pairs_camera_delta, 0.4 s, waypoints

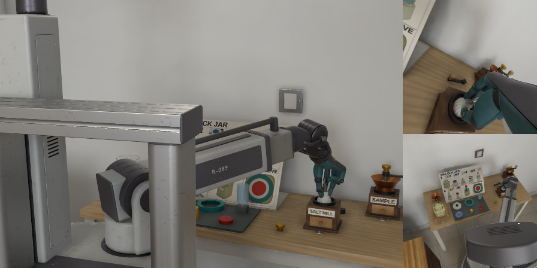R 376 176 1517, 0 98 20, 71 -14 69, 16, tips 15 30 122, 24 62 122, 6 62 122, -9 29 69, -18 31 60. Base. Camera 594, 0 -98 -21

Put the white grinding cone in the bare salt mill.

position x=+0 y=+0 z=+0 grip=+18 thumb thumb_x=+0 thumb_y=-8 thumb_z=+0 index index_x=+0 index_y=+10 index_z=+0 middle middle_x=+0 middle_y=+9 middle_z=+0 ring ring_x=+1 ring_y=+0 ring_z=+4 little little_x=+1 little_y=+0 little_z=+6 | base forward=+0 left=+0 turn_left=+0.0
